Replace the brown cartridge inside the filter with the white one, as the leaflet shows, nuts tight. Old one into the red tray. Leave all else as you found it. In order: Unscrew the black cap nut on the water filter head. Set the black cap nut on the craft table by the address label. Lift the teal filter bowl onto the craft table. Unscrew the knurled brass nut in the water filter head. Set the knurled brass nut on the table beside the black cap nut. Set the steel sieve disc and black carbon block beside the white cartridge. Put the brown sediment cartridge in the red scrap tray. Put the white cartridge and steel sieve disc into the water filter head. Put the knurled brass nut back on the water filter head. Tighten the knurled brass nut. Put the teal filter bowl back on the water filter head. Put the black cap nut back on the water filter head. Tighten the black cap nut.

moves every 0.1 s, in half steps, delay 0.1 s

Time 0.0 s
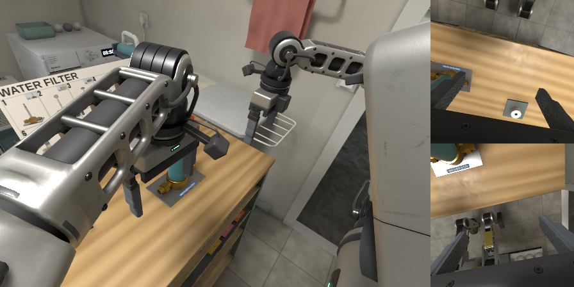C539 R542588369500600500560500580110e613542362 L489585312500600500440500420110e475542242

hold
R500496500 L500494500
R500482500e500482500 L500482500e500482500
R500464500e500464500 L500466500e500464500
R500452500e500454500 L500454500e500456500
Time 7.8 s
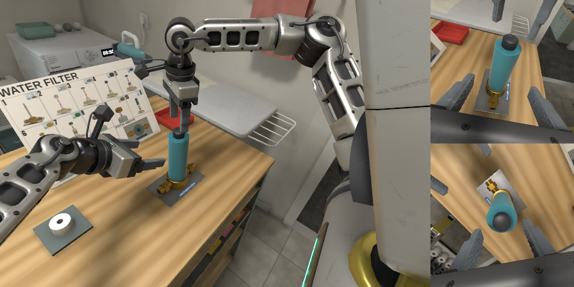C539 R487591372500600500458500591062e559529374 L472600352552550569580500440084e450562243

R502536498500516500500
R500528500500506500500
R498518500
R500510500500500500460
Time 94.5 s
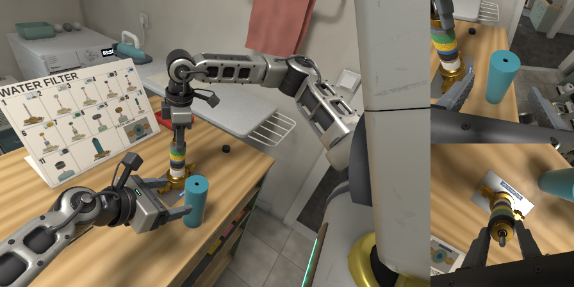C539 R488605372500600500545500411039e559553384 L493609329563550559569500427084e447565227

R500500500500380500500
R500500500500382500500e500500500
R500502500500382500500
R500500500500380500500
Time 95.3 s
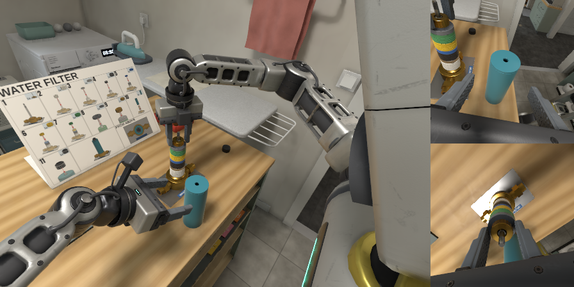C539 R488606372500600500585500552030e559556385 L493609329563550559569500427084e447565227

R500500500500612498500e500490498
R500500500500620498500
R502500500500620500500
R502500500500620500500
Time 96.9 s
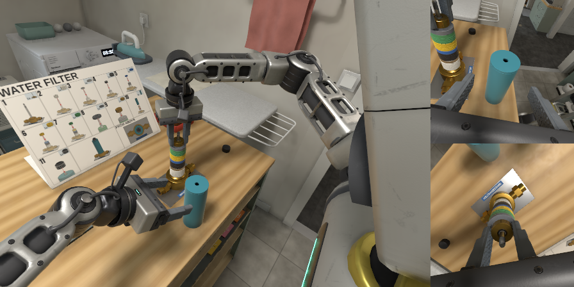C539 R488606372500600500402500479030e559549383 L493609329563550559569500427084e447565227

R500500500500620500500e499484496
R500500500500620500500
R502500500500618500500
R502500500500610500500
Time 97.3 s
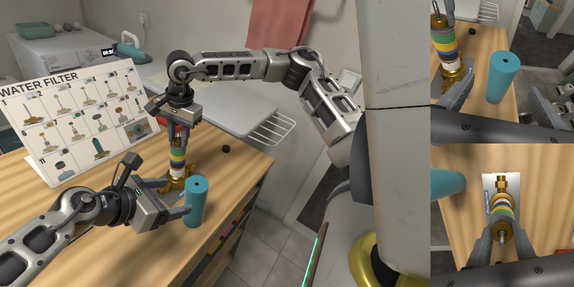C539 R488606372500600500422500563030e559546382 L493609329563550559569500427084e447565227

R502500500500570500500
R502500500500526500500
hold
hold
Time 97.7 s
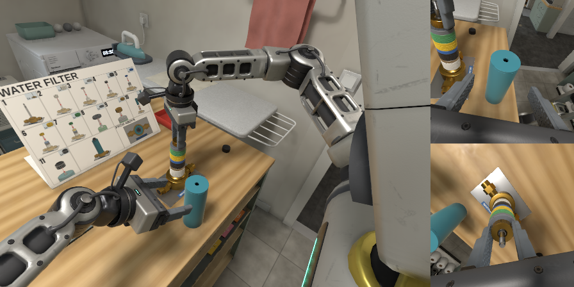C539 R488606372500600500455500589030e559545382 L493609329563550559569500427084e447565227

R502500500500450500510
R502500500500402500508
R500500500500384500500e500508502
R498500500500384500500
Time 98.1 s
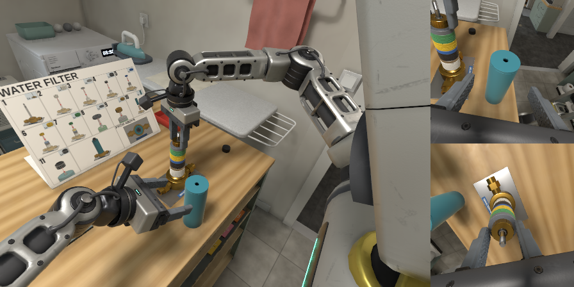C539 R488606372500600500420500560038e559547383 L493609329563550559569500427084e447565227

R498500500500382500500
R500500500500382500500
R500500500500384500500
R500500500500384500500e500502500 L502502502
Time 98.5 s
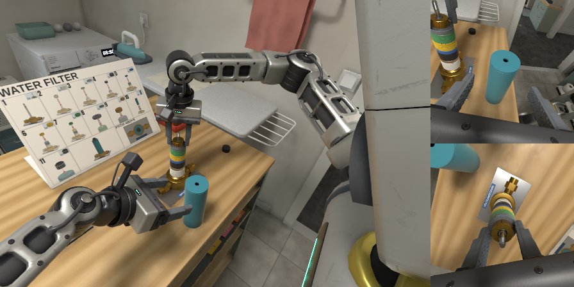C539 R488606372500600500403500477038e559550383 L493609329563550559569500427084e447565227

R500500500500382500500 L510508510
R500498500500382500500 L523516520500502500500
R502500500500384500500 L531524530
R500500502498384500500 L536528535
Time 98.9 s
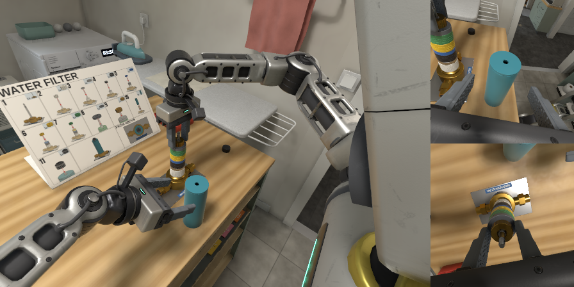C539 R488606372500600500456500410038e559551384 L496612332564550559568500427084e447567232

R500502500498382500500 L537530533
R498500500500382502500e500506502 L535528533e508504544
R500500500500384502500 L530524528e509500538
R500500500500384500500 L525518521e509504530
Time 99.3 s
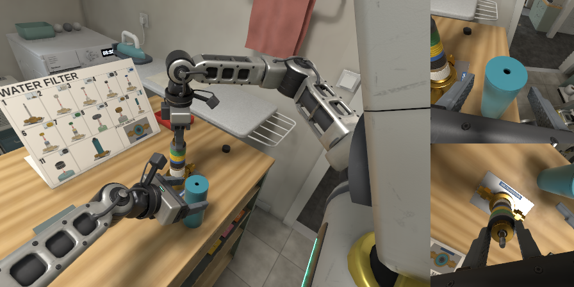C539 R488606372500600500540500408038e559553384 L504618339564550559568500427084e449569242

R500500500500382500500 L514512513e505504517
R500500500500382500500 L505504507500500502460e503502507
R500500500500384500500 L502500502500500502460e500500500
R500500498500384500500 L502500500500500500460
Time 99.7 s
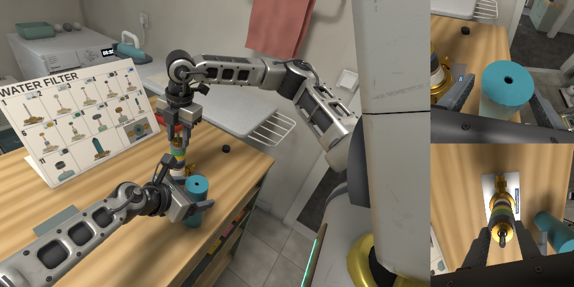C539 R488606372500600500596500472038e558554384 L506620342564550559568500427058e450570245

R500502500500382500500 L500502498500500500490
R500500502500382500500 L500502498500500500490
R500500500500384500500e500502500 L500502500500500500490
R500498500500400500461
